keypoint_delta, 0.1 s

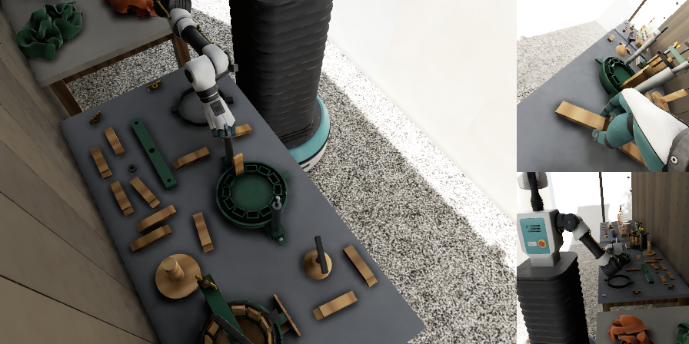R -111 1054 729, 0 100 0, 53 0 -85, 15, tips 15 25 125, 15 65 125, 7 43 72, -10 40 64, -21 39 58. Base. Camera 1104, -1 87 48, 100 1 0

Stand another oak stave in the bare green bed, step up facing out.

R513478508502501496497501504t500502500i500498500m500500500r500500500l500500500 B500500500
